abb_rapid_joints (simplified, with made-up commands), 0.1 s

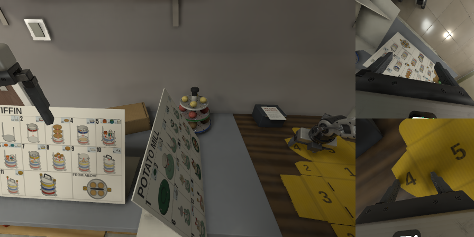R joints 64 88 -105 63 -86 28 30, 330 -730 18, 31 -35 -89, -75 -66 0, 80. L joints 122 34 -100 94 -63 97 -121, 433 138 353, 0 0 -100, 0 100 0, 110. Torso joints 451. Base. Head -25 36. Camera 119 -36 520, 73 -34 -59, -42 -91 0
T_ROB_R: MoveAbsJ [64.5,88.0,-105.4,63.2,-86.4,28.3,30.3], v10, fine, tool0;
T_ROB_R: g_MoveTo 80.1;
T_ROB_L: MoveAbsJ [122.0,34.0,-100.0,93.5,-63.2,96.7,-121.2], v10, fine, tool0;
T_ROB_L: g_MoveTo 110.0;
Set_torso [451.4];
Set_base [0.0,0.0,0.0];
Set_head [-25.1,36.0];

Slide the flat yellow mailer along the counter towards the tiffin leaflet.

T_ROB_R: MoveAbsJ [64.2,87.4,-105.5,63.2,-84.7,29.1,28.7], v80, fine, tool0;
T_ROB_R: g_MoveTo 80.2;
T_ROB_L: MoveAbsJ [122.0,33.8,-100.0,93.3,-63.2,96.8,-121.2], v10, fine, tool0;
Set_base [0.0,-0.1,0.0];
Set_head [-25.0,35.9];
